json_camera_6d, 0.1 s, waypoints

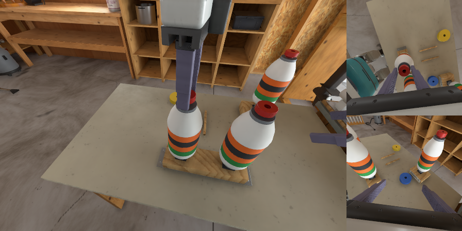R 417 28 365, -40 7 91, 82 -41 39, 128. L 29 -44 288, 0 69 73, 33 -69 65, 47. Base. Head 0 46. Camera 490, 0 -69 -72
{"right": {"position": [0.417, 0.028, 0.365], "rotation": [-0.400, -0.911, -0.104, 0.825, -0.407, 0.392], "gripper": 0.128}, "left": {"position": [0.029, -0.044, 0.288], "rotation": [-0.944, -0.239, 0.228, 0.330, -0.687, 0.647], "gripper": 0.047}, "base": [0.000, 0.000, 0.000], "head": [0.001, 0.810]}

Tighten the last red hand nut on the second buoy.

{"right": {"position": [0.417, 0.026, 0.365], "rotation": [-0.400, -0.911, -0.105, 0.825, -0.407, 0.392], "gripper": 0.128}, "left": {"position": [0.029, -0.043, 0.288], "rotation": [-0.944, 0.238, -0.227, -0.329, -0.687, 0.648], "gripper": 0.024}, "base": [0.000, 0.000, 0.001], "head": [-0.007, 0.808]}
